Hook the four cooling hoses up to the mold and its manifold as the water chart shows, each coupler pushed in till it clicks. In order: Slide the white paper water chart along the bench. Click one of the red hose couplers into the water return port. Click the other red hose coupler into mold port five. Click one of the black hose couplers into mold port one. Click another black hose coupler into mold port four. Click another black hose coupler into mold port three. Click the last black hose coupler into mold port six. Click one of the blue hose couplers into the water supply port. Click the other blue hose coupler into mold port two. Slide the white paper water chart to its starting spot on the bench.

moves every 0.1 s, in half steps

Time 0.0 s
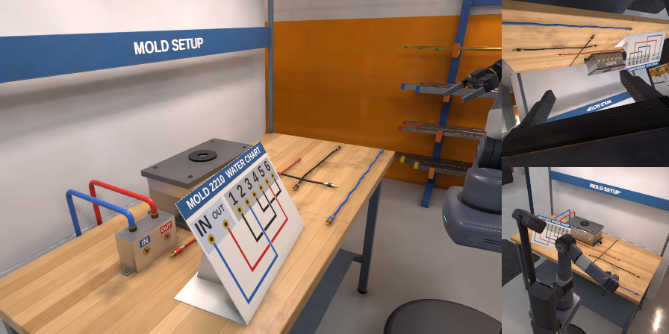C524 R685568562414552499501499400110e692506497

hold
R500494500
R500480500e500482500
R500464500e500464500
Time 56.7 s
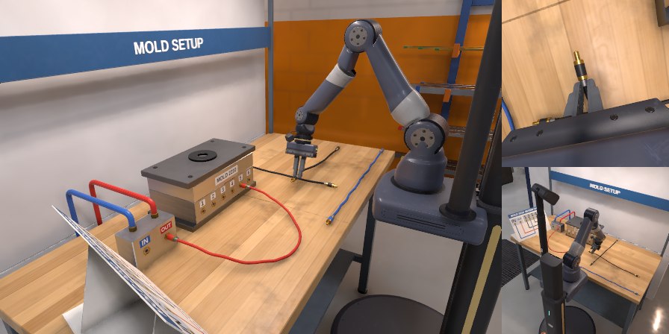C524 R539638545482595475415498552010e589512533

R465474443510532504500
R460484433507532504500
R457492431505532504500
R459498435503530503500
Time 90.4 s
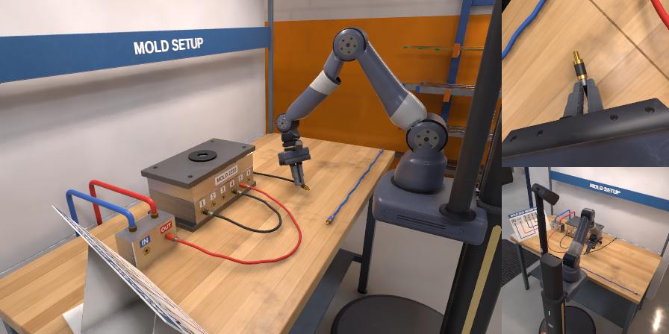C524 R541640531516594469411500454009e578517527

R534478479500532500500
R533478478500534500500
R530478478500536500500
R527480478501536498500
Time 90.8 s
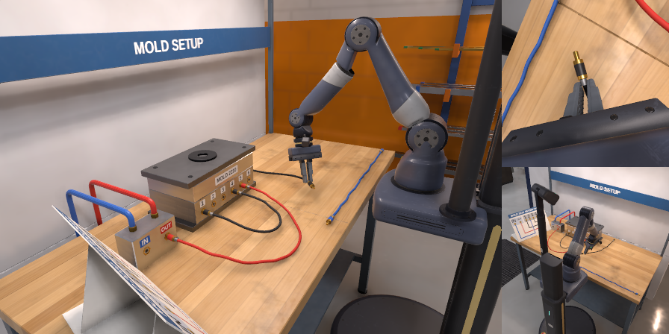C524 R547635526507594467402500479009e586510525

R523482480501536498500
R516482482503538500500
R512484484503538500500
R508484485501538498500
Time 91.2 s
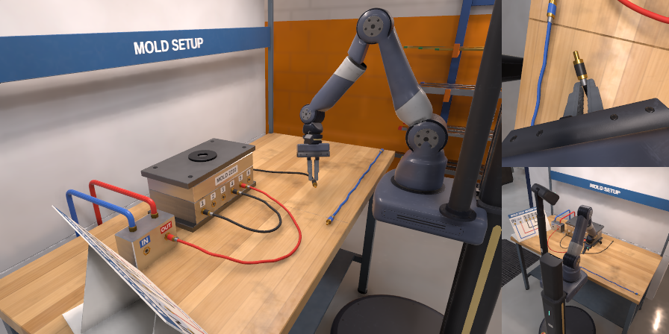C524 R551632522498595467400500507009e593505521

R502486486501538498500
R498488487503538500500
R496490489503538500500
R492490491502538501500
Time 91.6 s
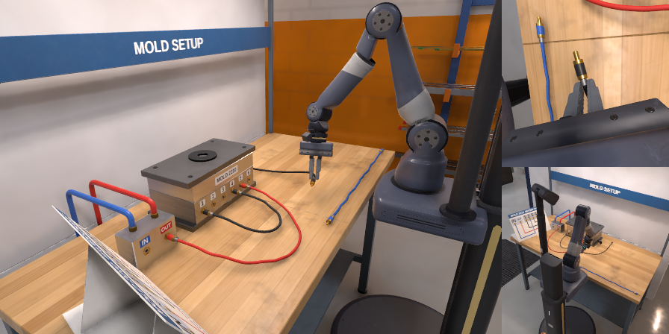C524 R550629520489595471406501535009e598502518

R492490491502538501500
R489490491502538501500
R487492491500538500500
R484492491500538500500
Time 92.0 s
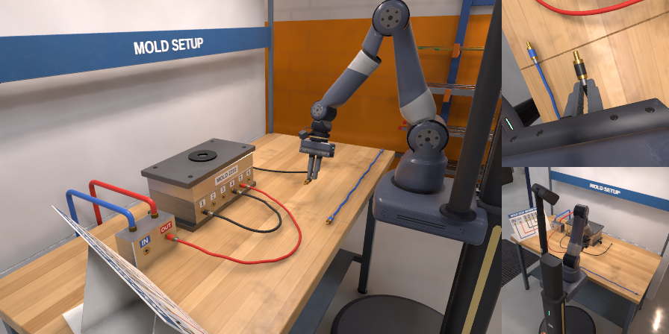C524 R548627518482595475418500558009e601500515

R482492490500538500500
R479492487500540500500
R476492487500538503500
R475492486500538503500
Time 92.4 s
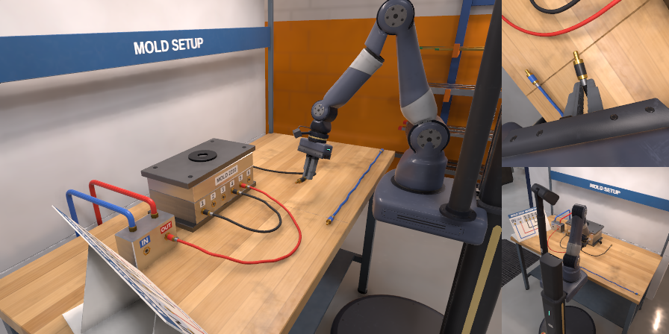C524 R544626515475595481438500579009e602499511

R475494486499538502500
R471494485499536502500
R466494484499536502500
R465494482499536502500
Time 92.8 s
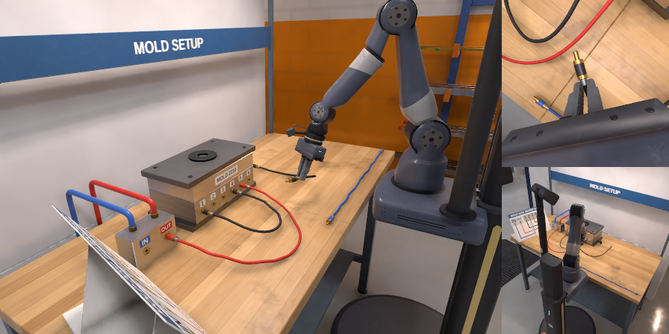C524 R536624511469594489466500594009e601499508

R462496480500536500500
R459496477500536500500
R456496477500536500500
R456498477502534501500
